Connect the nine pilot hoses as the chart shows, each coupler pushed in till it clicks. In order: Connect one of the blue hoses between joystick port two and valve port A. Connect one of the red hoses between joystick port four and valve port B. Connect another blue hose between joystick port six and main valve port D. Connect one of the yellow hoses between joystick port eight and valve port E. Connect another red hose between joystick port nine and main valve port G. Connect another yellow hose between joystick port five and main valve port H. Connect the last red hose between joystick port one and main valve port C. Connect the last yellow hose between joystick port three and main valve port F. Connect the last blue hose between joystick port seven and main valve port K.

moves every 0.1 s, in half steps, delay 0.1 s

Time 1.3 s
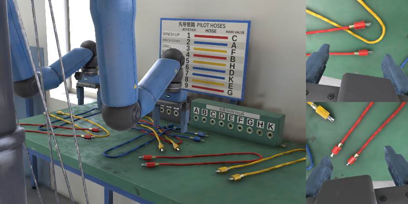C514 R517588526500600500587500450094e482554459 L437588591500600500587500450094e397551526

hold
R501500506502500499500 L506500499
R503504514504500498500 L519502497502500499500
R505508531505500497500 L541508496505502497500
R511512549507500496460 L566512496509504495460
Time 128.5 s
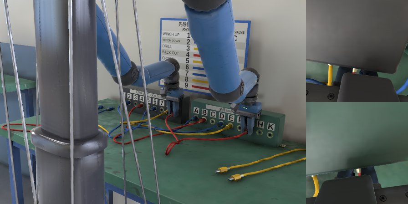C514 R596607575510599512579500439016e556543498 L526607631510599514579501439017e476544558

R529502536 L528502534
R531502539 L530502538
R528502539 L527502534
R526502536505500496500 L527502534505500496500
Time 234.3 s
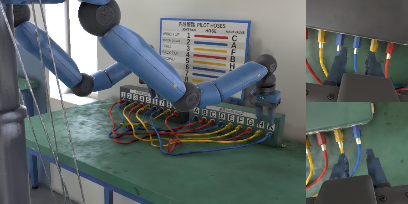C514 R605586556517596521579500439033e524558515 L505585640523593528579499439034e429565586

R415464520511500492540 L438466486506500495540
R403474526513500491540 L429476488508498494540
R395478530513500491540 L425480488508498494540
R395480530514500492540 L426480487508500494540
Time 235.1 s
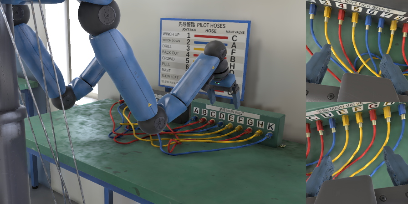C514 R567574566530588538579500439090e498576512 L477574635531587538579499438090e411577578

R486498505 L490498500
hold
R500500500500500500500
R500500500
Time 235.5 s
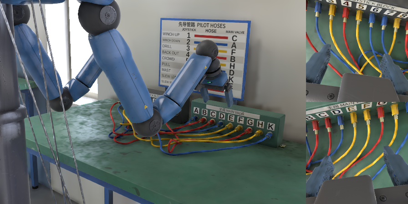C514 R564574567530587539579500439090e497577511 L475574634531587538579499439090e410577578

hold
hold
hold
hold
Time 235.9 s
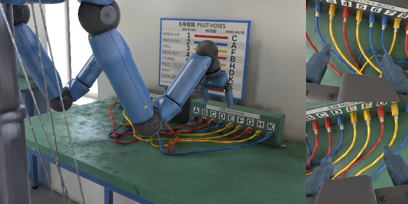C514 R564574567530587539579500439090e497577511 L475574634531587538579499439090e410577578

hold
hold
hold
hold
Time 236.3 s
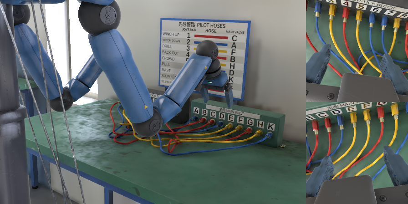C514 R564574567530587539579500439090e497577511 L475574634531587538579499439090e410577578

hold
hold
hold
hold
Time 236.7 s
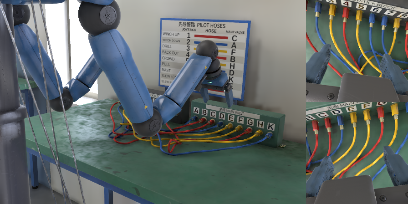C514 R564574567530587539579500439090e497577511 L475574634531587538579499439090e410577578

done
